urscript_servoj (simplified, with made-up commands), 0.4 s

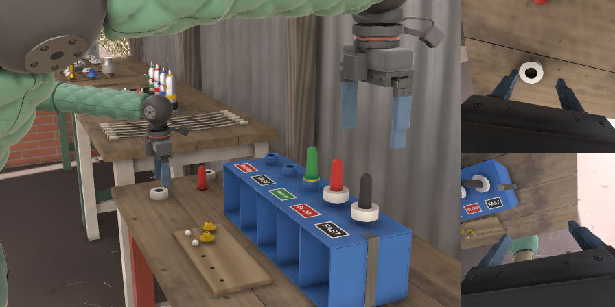R joints -23 133 32 96 128 -88 26, 721 -437 401, 0 0 -100, 0 -100 0, 110. L joints 102 76 -103 123 92 -87 46, 612 427 63, 0 0 -100, 0 -100 0, 72. Torso joints 479. Base. Camera 237 -1101 611, 35 89 -29, 93 -37 -2
right: servoj([-0.4029, 2.3135, 0.5631, 1.6682, 2.2417, -1.5345, 0.4452])
right: rq_move(0)
left: servoj([1.7806, 1.3325, -1.7902, 2.1397, 1.5994, -1.5242, 0.8046])
left: rq_move(88)
set_torso([0.479])
set_base([0.000, 0.000, 0.0000])

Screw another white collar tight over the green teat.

right: servoj([-0.4031, 2.3154, 0.5640, 1.6648, 2.2431, -1.5373, 0.4438])
left: servoj([1.7974, 1.3598, -1.8371, 2.1423, 1.5817, -1.5043, 0.7796])
set_torso([0.476])
set_base([0.000, 0.000, 0.0004])
